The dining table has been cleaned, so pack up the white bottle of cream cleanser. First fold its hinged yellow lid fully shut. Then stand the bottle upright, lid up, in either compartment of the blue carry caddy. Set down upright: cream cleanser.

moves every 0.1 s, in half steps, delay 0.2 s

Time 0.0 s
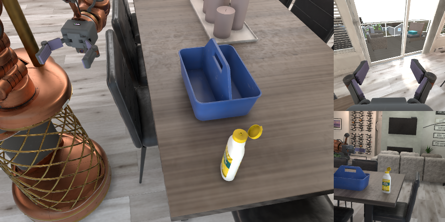C548 R442584361485507401401500515096e408560460

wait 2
Re499484490
Re499476483
Re498474480
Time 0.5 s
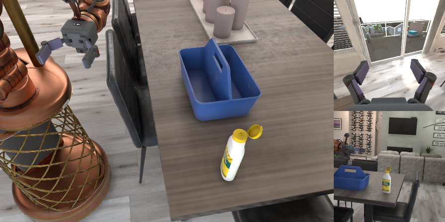C548 R442584361485507401401500515096e408559459

Re498478480
Re498478480
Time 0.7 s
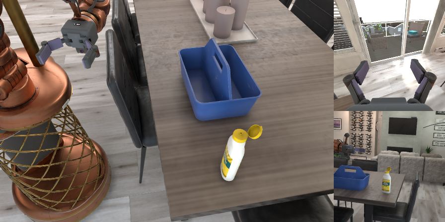C548 R443584361485507401401500515096e408557457

Re499478478
Re500478477
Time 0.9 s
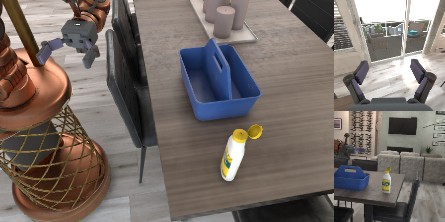C548 R442584361485507401401500515096e408554455

Re500480477
Re499482474
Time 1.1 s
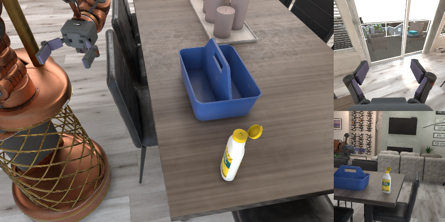C548 R443584361485507401401500515096e408552452

Re499482474
Re498484471
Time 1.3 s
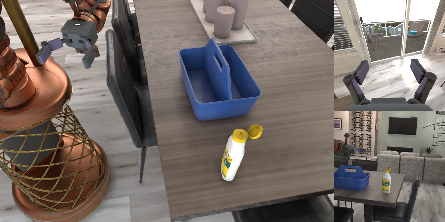C548 R442584361485507401401500515096e407550450

Re499484469
Re499486469
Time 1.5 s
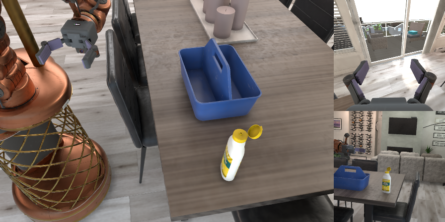C548 R443584361486507401401500515096e407548447

Re499488469
R498500499e499490467
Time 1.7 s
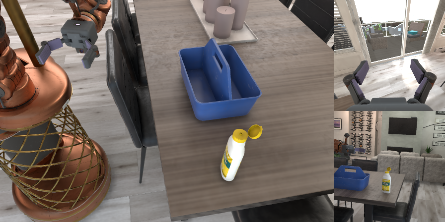C548 R442584361485507401401500515096e407547444

R505502499500498500500e498492471
R521510496501486503500e494498487
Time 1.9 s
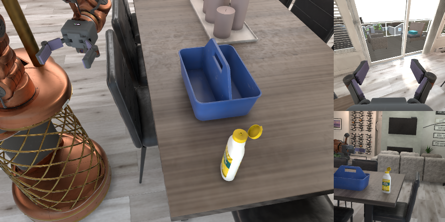C548 R442584361485507401401500515096e407545440

R537516496500476507500
R547520495502468508500
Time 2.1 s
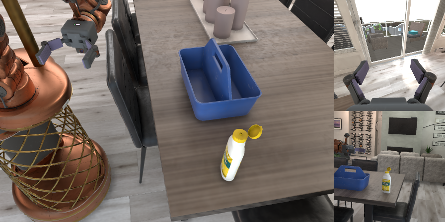C548 R444584361487507401401500513096e406545439

R554524495504464509500
R555524493504460509500
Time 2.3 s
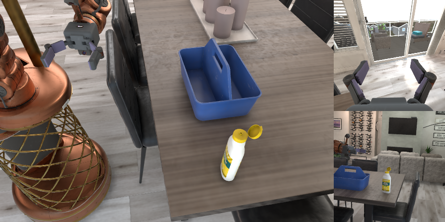C548 R448586361497507400400497503096e406546440

R557526494504460509500
R556526496506460510500
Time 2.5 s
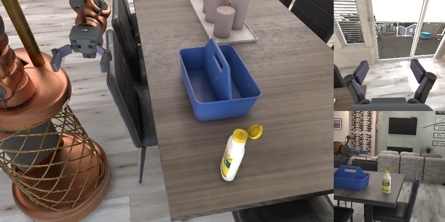C548 R454589360509508401401494490096e404547441

R559528495506460510500e488512500
R560528493507460509500
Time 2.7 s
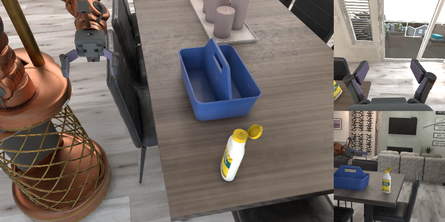C548 R460591360523509403403491477096e403549442

R563530496507460509500
R563530496507460511500
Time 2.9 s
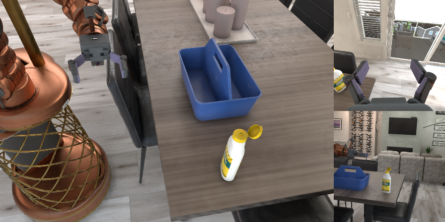C548 R466594359535511407408488464096e403551442

R561532495509460512500e513520494
R562536493511462513500e512502460
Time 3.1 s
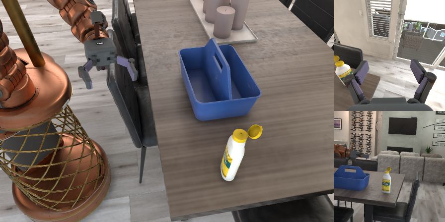C548 R473596359547513413414487452096e405554443

R564538494510462515500
R569536494510462515500
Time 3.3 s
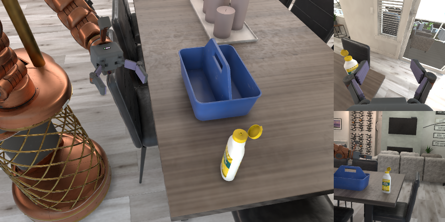C548 R480600358558518420422485440096e407554440

R570536495512462514500
R575536495514464515500
